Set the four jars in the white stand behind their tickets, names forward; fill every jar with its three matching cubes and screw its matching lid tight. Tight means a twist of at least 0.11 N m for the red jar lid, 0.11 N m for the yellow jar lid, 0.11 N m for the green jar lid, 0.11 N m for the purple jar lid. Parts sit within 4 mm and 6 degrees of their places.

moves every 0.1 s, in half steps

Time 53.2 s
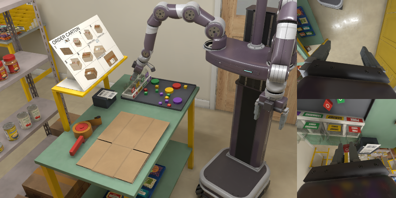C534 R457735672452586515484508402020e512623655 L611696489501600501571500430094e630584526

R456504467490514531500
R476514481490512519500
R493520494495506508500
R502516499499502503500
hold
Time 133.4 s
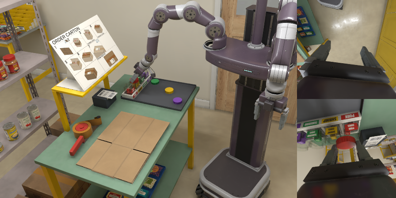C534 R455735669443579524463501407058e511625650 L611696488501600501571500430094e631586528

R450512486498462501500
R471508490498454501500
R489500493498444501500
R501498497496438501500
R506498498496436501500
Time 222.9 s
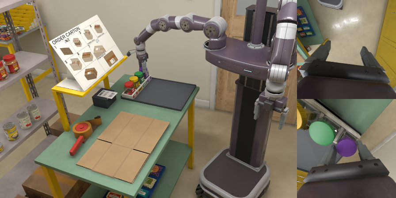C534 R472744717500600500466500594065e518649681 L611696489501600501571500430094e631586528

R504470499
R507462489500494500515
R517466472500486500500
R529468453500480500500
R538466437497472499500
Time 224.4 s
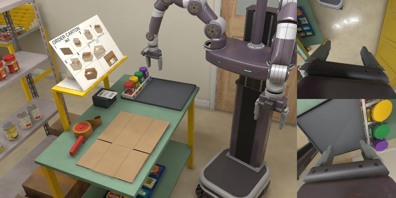C534 R494722677500600501418500558080e523604662 L611696488501600501571500430094e631586528

hold
hold
hold
hold
hold
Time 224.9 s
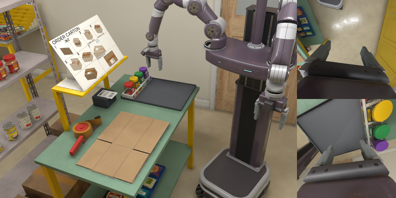C534 R494722677500600500418500558080e523604662 L611696489501600501571500430094e631586528

hold
hold
hold
hold
hold
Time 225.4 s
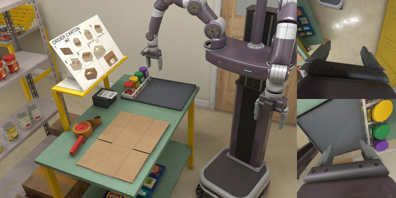C534 R494722677500600500418500558080e523604662 L611696489501600501571500430094e631586528

done
